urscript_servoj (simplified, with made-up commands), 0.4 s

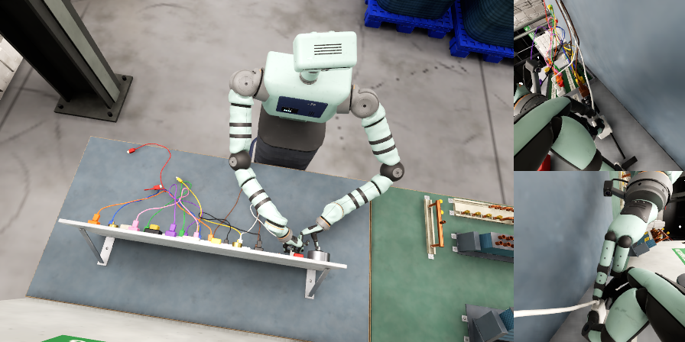R joints 64 8 -40 53 69 -51 -56, 639 71 59, 59 2 -80, -5 100 -1, 6, tips 16 26 91, 15 51 93, 5 38 53. L joints 51 49 -67 91 -25 -18 24, 613 125 67, 94 3 -35, -3 100 -1, 62, tips 13 10 103, 14 -93 102, 5 -36 63. Torso joints 238. Base. Camera 764 -136 1290, -36 0 -93, -15 99 6
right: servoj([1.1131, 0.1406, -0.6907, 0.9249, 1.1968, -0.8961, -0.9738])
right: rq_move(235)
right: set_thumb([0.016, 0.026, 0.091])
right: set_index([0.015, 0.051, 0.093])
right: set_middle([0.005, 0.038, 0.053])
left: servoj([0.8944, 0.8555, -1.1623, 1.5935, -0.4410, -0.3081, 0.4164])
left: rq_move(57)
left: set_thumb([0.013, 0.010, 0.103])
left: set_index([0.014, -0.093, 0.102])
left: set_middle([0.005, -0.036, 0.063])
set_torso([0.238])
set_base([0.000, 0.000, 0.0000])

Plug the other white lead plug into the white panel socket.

right: servoj([1.1102, 0.1409, -0.6930, 0.9336, 1.1922, -0.8974, -0.9681])
right: rq_move(255)
right: set_thumb([0.016, 0.028, 0.089])
right: set_index([0.016, 0.048, 0.091])
left: servoj([0.8981, 0.8831, -1.1955, 1.6710, -0.3933, -0.4398, 0.4562])
left: rq_move(89)
left: set_thumb([0.013, 0.010, 0.104])
left: set_index([0.010, -0.074, 0.107])
set_base([0.000, 0.000, -0.0004])
